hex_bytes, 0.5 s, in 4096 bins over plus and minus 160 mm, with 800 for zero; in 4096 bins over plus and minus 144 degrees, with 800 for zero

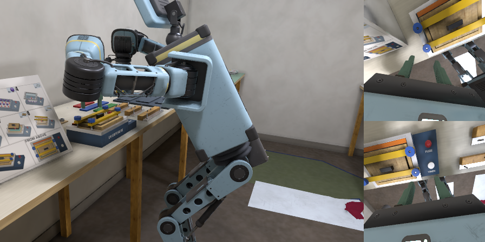R -242 280 1279, 0 100 0, 28 0 96, 50. L -315 281 1058, -1 100 1, 83 0 55, 50. Base. Camera 1250, 2 29 96, 100 -6 0

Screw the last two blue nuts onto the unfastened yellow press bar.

73798D5EA8028018008406E47C35D380080280084E800800800
